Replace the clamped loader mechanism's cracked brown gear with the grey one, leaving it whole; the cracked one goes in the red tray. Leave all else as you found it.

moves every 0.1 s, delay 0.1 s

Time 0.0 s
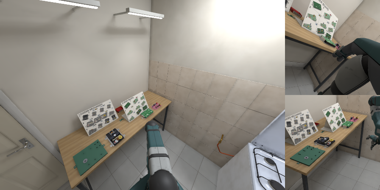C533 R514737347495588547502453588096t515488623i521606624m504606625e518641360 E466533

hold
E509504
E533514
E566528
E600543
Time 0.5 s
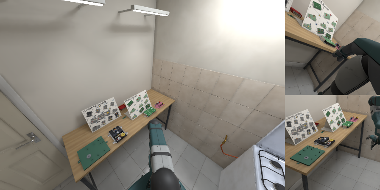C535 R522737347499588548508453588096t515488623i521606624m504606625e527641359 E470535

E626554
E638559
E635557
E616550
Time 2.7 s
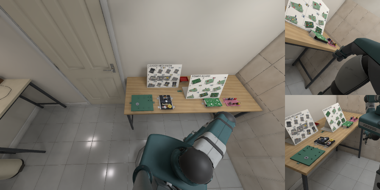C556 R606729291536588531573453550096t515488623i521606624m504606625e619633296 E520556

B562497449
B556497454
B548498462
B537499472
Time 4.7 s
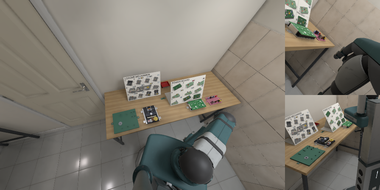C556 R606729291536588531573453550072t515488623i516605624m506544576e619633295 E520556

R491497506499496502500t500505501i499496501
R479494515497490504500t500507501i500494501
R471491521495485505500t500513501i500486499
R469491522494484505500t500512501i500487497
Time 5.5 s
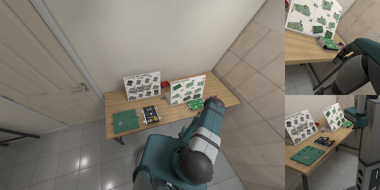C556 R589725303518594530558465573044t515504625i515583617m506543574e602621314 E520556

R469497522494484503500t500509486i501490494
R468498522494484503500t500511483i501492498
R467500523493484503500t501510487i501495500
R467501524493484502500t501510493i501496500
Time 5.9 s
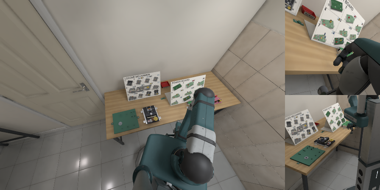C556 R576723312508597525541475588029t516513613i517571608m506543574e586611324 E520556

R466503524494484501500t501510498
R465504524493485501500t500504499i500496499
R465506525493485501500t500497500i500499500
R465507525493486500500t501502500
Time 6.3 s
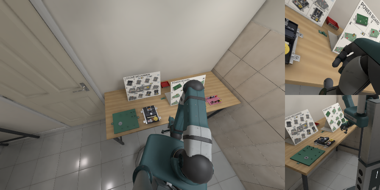C556 R562725322501599516520484597016t517524606i518567607m506543574e568600328 E520556

R465507524494486500500
R465507524494487500500t500504500
R465507523494488500500t500504498i501496498
R466507523494489499500t501511496i502488495m500500497
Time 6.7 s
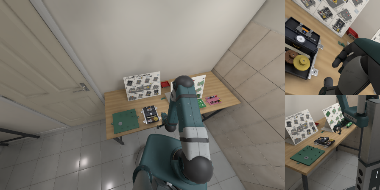C556 R548728332500600506500494600015t517525607i518567608m506543574e552594328 E520556

R475505516495492499500t500501500i499501500m500501500
R488502507m500500501
hold
hold
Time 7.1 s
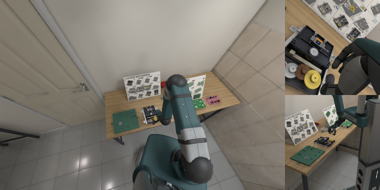C556 R539730338500600500489500599010t518529605i518564607m506544573e544591327 E520556

R498518499
R497536499500499500500
R498537499
R499527500
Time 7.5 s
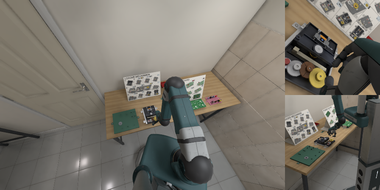C556 R538737338500600500488500599013t517527606i517567607m506543574e543598329 E520556

R500515499
R500507499
hold
hold
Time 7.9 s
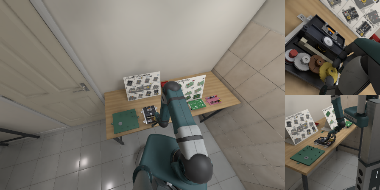C556 R537745338500600500488500599013t517527606i517567607m506543574e542607330 E520556

Rt500505500i500496500
hold
Ri500495500
Ri500495500
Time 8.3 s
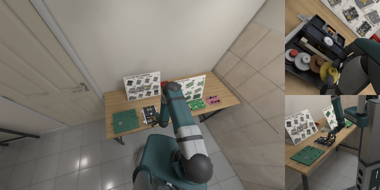C556 R537745338500600500488500599009t517530606i518565607m506543574e542607330 E520556

hold
Rt500496500i501495500
Rt500499499i500499499
Rt501502498i501498498m500500498
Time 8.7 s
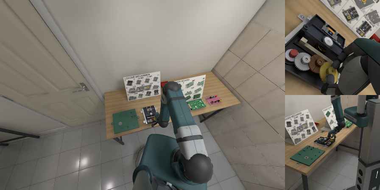C556 R537745338500600500488500599006t517531606i518561608m506543574e542607330 E520556

Rt501504498i501497497m500500497
Rt500503499i500497498m500500497
R500500500t500503500i500496499m500500497
Rm500500497
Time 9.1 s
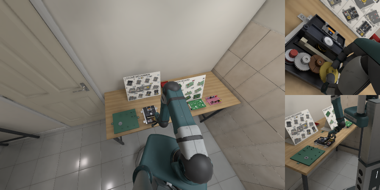C556 R537745338500600500488500599004t518533605i519560607m506543572e542607330 E520556

Ri501495499m500500497
Rt500504499m500500497
R500498500i501494498m500500497
R500495500m500500497
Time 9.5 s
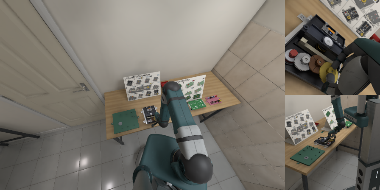C556 R537745338500600500488500599004t518533606i518560608m506543568e542607330 E520556

R500492500m500500497
R500490500i501494497
R500486500t500505498m500501498
R500484500
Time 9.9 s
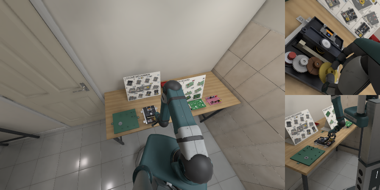C556 R537742338500600500488500599004t518533606i518559608m506543564e542604329 E520556

R500489499m500501499
Rm500501499
hold
hold
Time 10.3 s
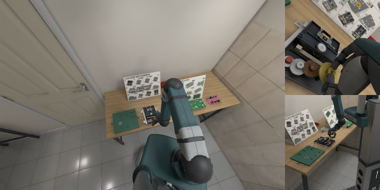C556 R537738338500600500488500599004t517533606i518559608m506545563e542599329 E520556

R521500508500507500500
R543500515500513500500
R553500518500516500500
R552501517500515500500
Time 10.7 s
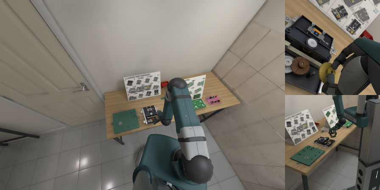C556 R546738341500600500497500600004t517533606i518559608m506545563e550599329 E520556

R544508514500512500500
R534518510500508499500
R520530505500505499500
R509536502
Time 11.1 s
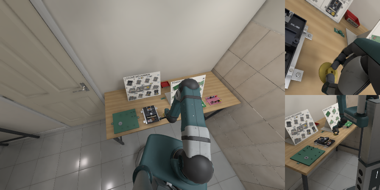C556 R563742347500600500515501599004t517533606i518559608m506545563e564601329 E520556

R503528500
R501515500t501504498i501495498
Rt500501499i500498499
Rt500499500i500501500
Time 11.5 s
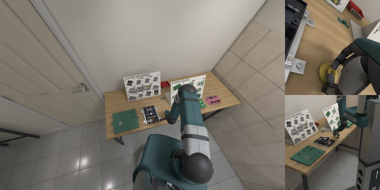C556 R565753347500600499517501599004t517533606i518559608m506545563e566613329 E520556

Rt500496501i500503500
Rt499494501i499505499
hold
Rt500499500i500503500m500499504
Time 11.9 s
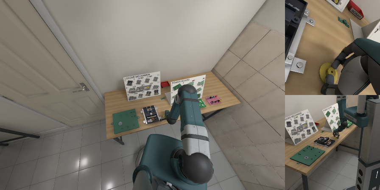C556 R565753347500600500517500599009t517530607i518562608m506545563e566613329 E520556

Rm500499506
Ri500501500
Rm500500506
Rm500500506
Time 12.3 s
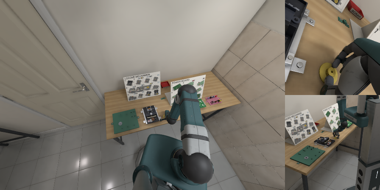C556 R565753347500600500517500599011t517528607i518565608m506544568e566613329 E520556

hold
Rm500500503
R499497500i500499500
R495482498501500501500
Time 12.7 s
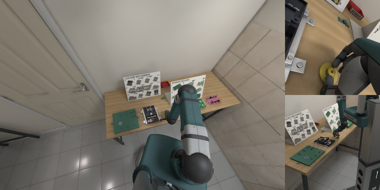C556 R565753347500600500517500599011t517528607i518566608m506544573e566613329 E520556

R489466496502501503500
R481461494503502505500
R473466492504502507500
R465477490504502508500
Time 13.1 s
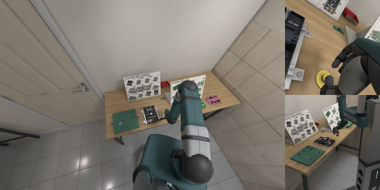C556 R561742346496600503518498598011t517528607i518565608m506544574e563603329 E520556

R459488488504502510500
R454496487505502512500
R453500486505501513500
R457505487504501512500
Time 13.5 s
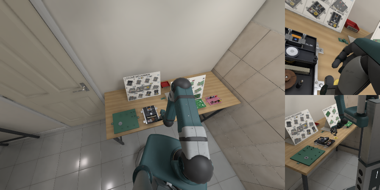C556 R545735342483598509521495598011t517528607i518565608m506544574e551600329 E520556

R464510489503500511500
R478508494
R491503498500500503500
hold
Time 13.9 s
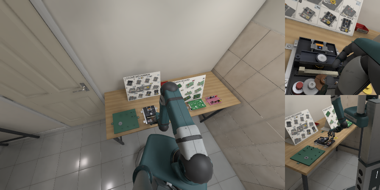C556 R530738338469594514523493597011t517528607i518565608m506544574e539607329 E520556

hold
R499509500
R499519499
R500520499
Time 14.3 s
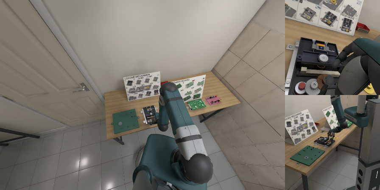C556 R529739338468594513523494597011t517528607i518565608m506544574e538609329 E520556

R500515500
R500510500
R501506500
R501502500
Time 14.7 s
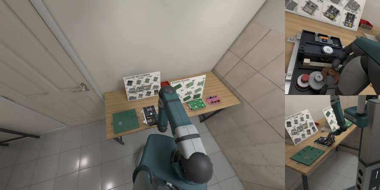C556 R529746337468594513523494597011t517528607i518565608m506544574e538616329 E520556

hold
Rt500505500i500495500
hold
Ri501495500
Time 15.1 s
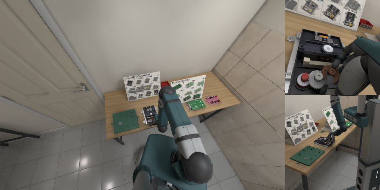C556 R529746337468594513523494597010t517529607i518564608m506544574e538616329 E520556

Ri501495500
Ri501495500
Rt500497500i500495500
Rt500499499i500499499
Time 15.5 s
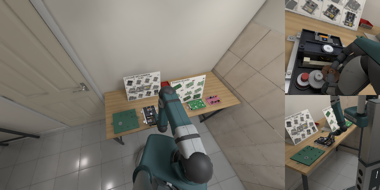C556 R529746337468594513523494597003t518533607i519558608m506544574e538616329 E520556

Rt500502498i500498498m500500499
Rt501505498i501496497m500500497
hold
Ri501495498m500500497
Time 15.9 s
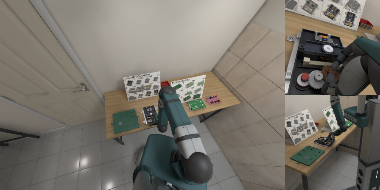C556 R529747337468594513523494597002t518534606i518557608m506544573e538616329 E520556

Rt500502500i501496499m500500497
Rt499501500i500497499m500500497
Rm500500497
Rt500501499m500500497
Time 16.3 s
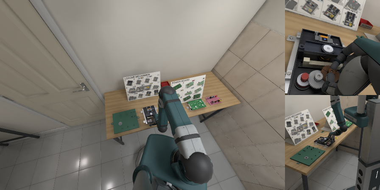C556 R529746337468594513523494597002t518534606i519557608m506544569e538616329 E520556

hold
R500498500
R500495500
R500490500
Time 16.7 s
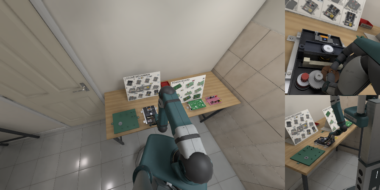C556 R529746337468594513523494597002t518534606i518557608m506544566e538616329 E520556

R500485500
R500478500
R500473500
R500481500
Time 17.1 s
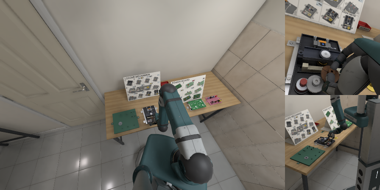C556 R529740337468594513523494597002t518534606i518557608m506544566e538610329 E520556

hold
hold
hold
B503500501
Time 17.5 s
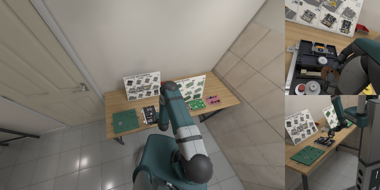C556 R529735337468594513523494597002t518534606i518557608m506544566e538605329 E520556

B512500505
B525500512
B538501518
B549501523
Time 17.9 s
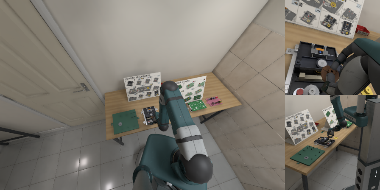C556 R530735338468594514523494597002t518534606i518557608m506544566e539605330 E520556

R500500501 B557501525
B563502528
B566502530
B565502528
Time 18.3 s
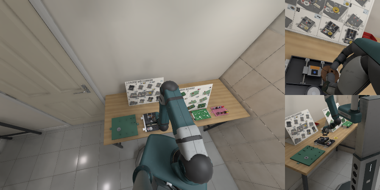C556 R529735338468594513523494597002t518534606i518557608m506544566e538605329 E520556

B561501526
B554501524
B545501521
B534501516
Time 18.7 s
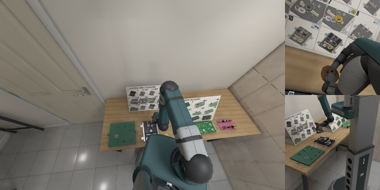C556 R529735337468594513523494597002t518534606i518557608m506544566e538605328 E520556

B521500509
hold
hold
hold
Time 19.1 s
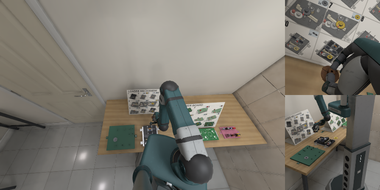C556 R529735337468594513523494597002t518534606i518557608m506544566e538605328 E520556

hold
hold
R512487511495505500500
R525473521490509500500
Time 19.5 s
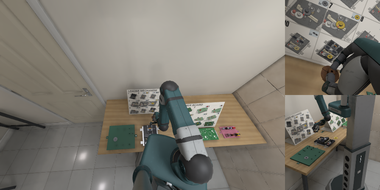C556 R529735337468594513523494597002t518534606i518557608m506544566e538605328 E520556

R533469528487511499500t499501500i501496498m500500501
R536472530486511500500i501495497m500501500
R536471532485511500500t499502499m500501499
R535469532485510500500t500503499i501495497m500501498
